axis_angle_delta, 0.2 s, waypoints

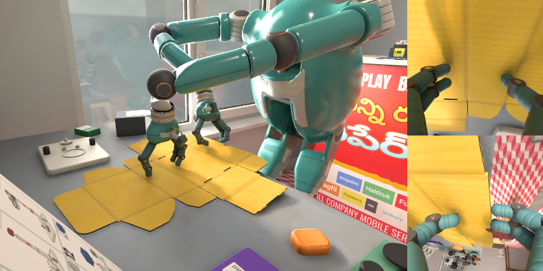R 388 -57 23, 21 48 -85, -98 13 -17, 39, tips 0 -29 129, 12 28 130, -12 28 131. L 597 -44 23, -9 -21 -97, 100 0 -10, 71, tips 0 46 144, 12 -43 145, -12 -43 145. Base. Camera 982 539 344, -64 -70 -32, -74 68 0

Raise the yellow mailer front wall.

right position: 0.2 0.3 -0.1; rotation: 0.42 0.01 0.91 8.3; gripper: 3.8; thumb: 0.0 0.0 0.0; index: 0.0 0.0 0.0; middle: 0.0 -0.3 -0.1
left position: -0.5 0.2 -0.5; rotation: 0.07 1.00 -0.03 1.3; gripper: 6.9; thumb: 0.0 -0.2 0.1; index: 0.0 0.0 0.0; middle: 0.0 0.0 0.0
base: 0.0 0.0 0.0
